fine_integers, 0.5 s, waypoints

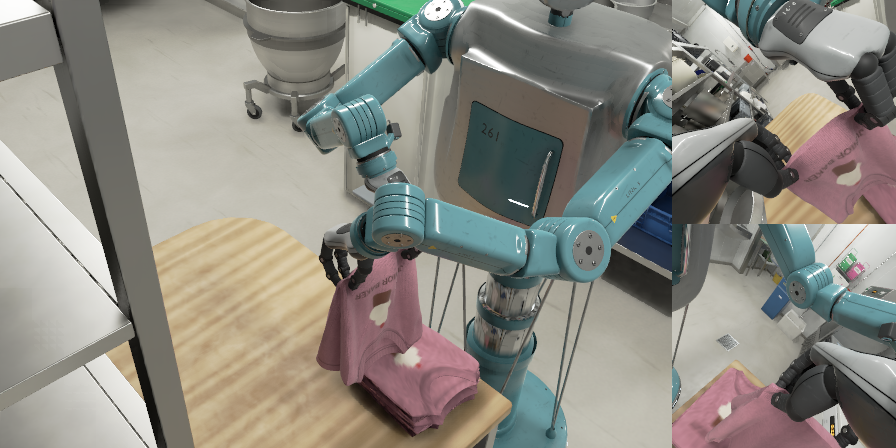R 411 16 1112, 1 0 -100, 0 100 0, 2, tips 15 41 122, 20 57 124, 4 58 124. L 539 16 1112, 1 0 -100, 0 100 0, 4, tips 18 -39 123, 23 -58 125, 5 -58 124. Base. Camera 1083 581 1848, -53 -58 -62, -74 67 0
41127,1633,111244,3,31321,-44,189,1518,4064,12241,1958,5729,12405,379,5777,12412,53910,1562,111241,-41,31349,0,387,1766,-3942,12273,2276,-5828,12484,454,-5831,12434,0,0,0

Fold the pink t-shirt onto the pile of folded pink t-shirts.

38586,4379,111218,7,31329,-34,0,1827,6090,11327,2041,4380,11870,455,5127,12103,51332,4214,111219,-27,31387,-15,0,1785,-6076,11326,2043,-4168,11787,473,-5148,12106,1,-2,0
